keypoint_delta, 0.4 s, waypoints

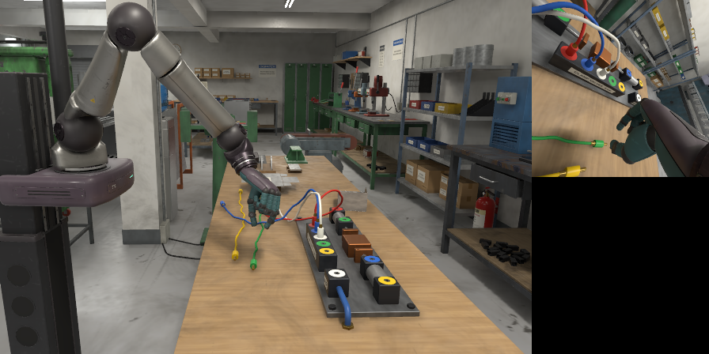R -10 343 980, -15 95 -27, 91 2 -41, 9, tips 15 29 124, 15 64 125, 6 44 74, -10 40 66, -22 39 59. Base. Camera 450, 0 22 97, 100 -1 0

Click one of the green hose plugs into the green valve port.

R476550537510458404524457421t500500500i500500500m500499500r500500500l500500500
